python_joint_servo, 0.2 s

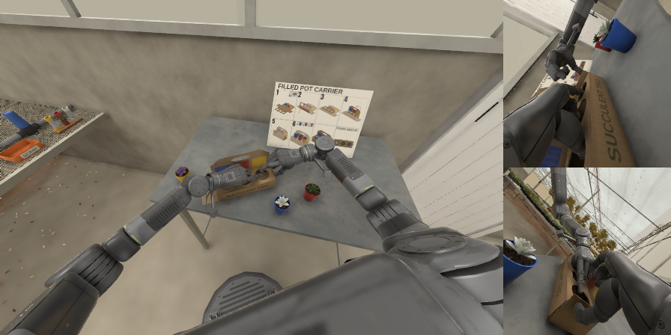R joints 22 42 -16 81 121 -79 -93, 439 -224 84, 17 63 -76, -3 77 64, 43, tips 15 7 118, 15 86 119, 6 44 74, -10 40 66, -21 39 59. L joints 45 16 -67 82 80 -29 -67, 471 -132 29, 42 -43 -80, 14 90 -41, 70, tips -5 5 119, 18 -117 119, 6 -43 74, -10 -40 66, -21 -39 60. Torso joints 347. Base. Head -19 49. Camera 71 -27 596, 62 -21 -76, -32 -95 0
right.servo_j([0.375, 0.740, -0.276, 1.406, 2.112, -1.377, -1.625])
right.gripper.move(0.043)
right.move_thumb(0.015, 0.007, 0.118)
right.move_index(0.015, 0.086, 0.119)
right.move_middle(0.006, 0.044, 0.074)
right.move_ring(-0.010, 0.040, 0.066)
right.move_little(-0.021, 0.039, 0.059)
left.servo_j([0.777, 0.274, -1.163, 1.437, 1.401, -0.501, -1.166])
left.gripper.move(0.070)
left.move_thumb(-0.005, 0.005, 0.119)
left.move_index(0.018, -0.117, 0.119)
left.move_middle(0.006, -0.043, 0.074)
left.move_ring(-0.010, -0.040, 0.066)
left.move_little(-0.021, -0.039, 0.060)
torso.move(0.347)
base.move(0.000, 0.000, 0.000)
head.move(-0.323, 0.852)

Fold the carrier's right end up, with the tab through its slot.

right.servo_j([0.373, 0.737, -0.275, 1.408, 2.111, -1.375, -1.626])
right.move_thumb(0.014, 0.008, 0.117)
left.servo_j([0.776, 0.273, -1.163, 1.437, 1.400, -0.500, -1.165])
left.gripper.move(0.069)
left.move_thumb(-0.005, 0.004, 0.119)
left.move_index(0.018, -0.118, 0.118)
left.move_ring(-0.010, -0.040, 0.067)
left.move_little(-0.021, -0.039, 0.059)
